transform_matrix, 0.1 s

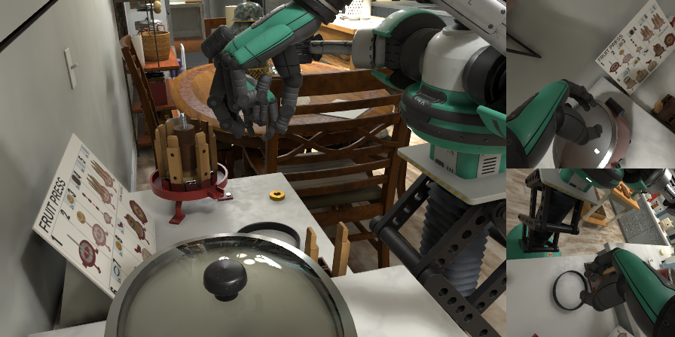R 430 -137 249, 8 7 -99, -72 69 -1, 24, tips 15 27 125, 23 67 126, 6 66 126, -10 40 66, -21 39 60. L 536 312 429, -1 -1 -100, -96 27 0, 33, tips 15 -23 124, 23 -71 126, 6 -71 125, -10 -40 66, -22 -39 59. Base. Camera 649 781 591, -20 -89 -42, -97 23 -3
right matrix: -0.686 -0.723 0.081 0.430 -0.719 0.691 0.074 -0.137 -0.110 -0.008 -0.994 0.249; gripper: 0.024; thumb: 0.015 0.027 0.125; index: 0.023 0.067 0.126; middle: 0.006 0.066 0.126; ring: -0.010 0.040 0.066; little: -0.021 0.039 0.060
left matrix: -0.265 -0.964 -0.007 0.536 -0.964 0.265 -0.006 0.312 0.008 0.005 -1.000 0.429; gripper: 0.033; thumb: 0.015 -0.023 0.124; index: 0.023 -0.071 0.126; middle: 0.006 -0.071 0.125; ring: -0.010 -0.040 0.066; little: -0.022 -0.039 0.059
base: 0.000 0.000 0.000

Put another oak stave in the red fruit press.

right matrix: -0.566 -0.822 0.053 0.412 -0.820 0.569 0.066 -0.076 -0.084 -0.006 -0.996 0.240
left matrix: -0.265 -0.964 -0.006 0.537 -0.964 0.265 -0.007 0.312 0.009 0.004 -1.000 0.428; gripper: 0.034; ring: -0.010 -0.040 0.065
